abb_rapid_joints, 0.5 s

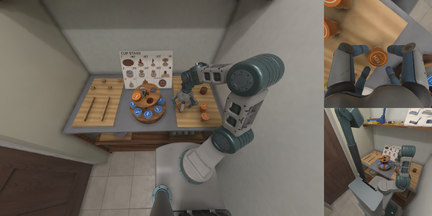R joints 55 -82 14 121 0 45 -49, 445 7 89, 0 0 -100, 26 97 0, 75, tips 0 -47 158, 47 0 157, 0 47 158, -47 0 157. Torso joints 590. Base. Camera 10 162 729, 54 -1 -84, -2 -100 0
MoveAbsJ [55.4,-81.5,13.9,121.2,-0.2,45.2,-48.9], vmax, fine, tool0;
g_MoveTo 75.2;
Set_thumb [0.0,-47.4,157.7];
Set_index [46.6,0.0,157.4];
Set_middle [0.0,46.8,157.8];
Set_ring [-46.5,0.0,157.2];
Set_torso [590.1];
Set_base [0.0,0.0,0.0];

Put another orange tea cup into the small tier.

MoveAbsJ [55.2,-81.4,16.3,122.3,-0.1,41.5,-48.9], vmax, fine, tool0;
g_MoveTo 76.1;
Set_thumb [0.0,-47.3,157.7];
Set_index [46.9,0.0,157.3];
Set_middle [0.0,47.1,157.7];
Set_ring [-46.7,0.0,157.1];
